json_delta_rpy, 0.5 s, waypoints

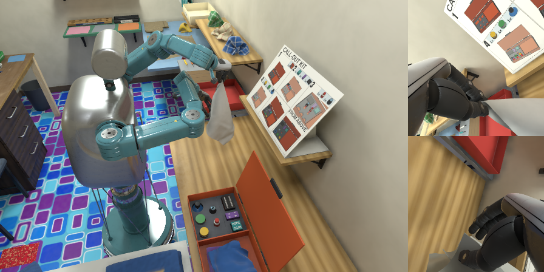R 496 55 243, 29 -58 -76, 69 68 -25, 30, tips 15 24 124, 21 69 125, 4 69 125. L 534 5 454, 5 39 -92, -91 -37 -20, 0, tips 15 -40 125, 22 -50 126, 6 -46 124. Base. Camera 234 -949 1012, 17 73 -66, 97 -23 0

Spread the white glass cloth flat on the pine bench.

{"right": {"position": {"x": 1.7, "y": -2.8, "z": -4.0}, "grip": 0.21, "thumb": {"thumb_x": 0.1, "thumb_y": 5.5, "thumb_z": -0.1}, "index": {"index_x": 0.0, "index_y": -5.1, "index_z": 0.0}, "middle": {"middle_x": 0.0, "middle_y": -5.9, "middle_z": 0.0}}, "left": {"position": {"x": 0.0, "y": 0.0, "z": 0.1}, "rotation": {"roll": 0.0, "pitch": 0.0, "yaw": 0.1}, "thumb": {"thumb_x": 3.9, "thumb_y": -32.5, "thumb_z": -15.3}, "index": {"index_x": -3.5, "index_y": 21.8, "index_z": -10.0}, "middle": {"middle_x": -1.0, "middle_y": 7.9, "middle_z": -4.1}}, "base": {"forward": 0.0, "left": -0.1, "turn_left": 0.0}}
